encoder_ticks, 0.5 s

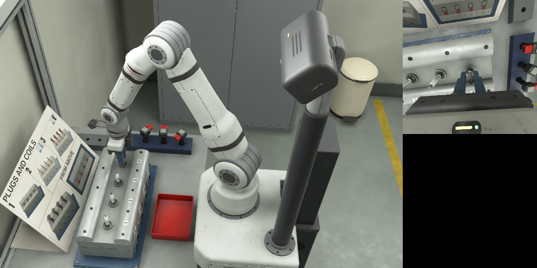R joints 24 28 125 -1 27 161, 450 -171 152, 0 -1 -100, -7 -100 1, 17. Torso joints 605. Base. Camera 131 856 1341, 3 -70 -71, -100 -7 2
2316,2372,3467,2041,2351,3878,17,605,0,0,2048

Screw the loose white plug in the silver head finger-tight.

2318,2370,3469,2047,2348,3136,17,605,0,0,2048
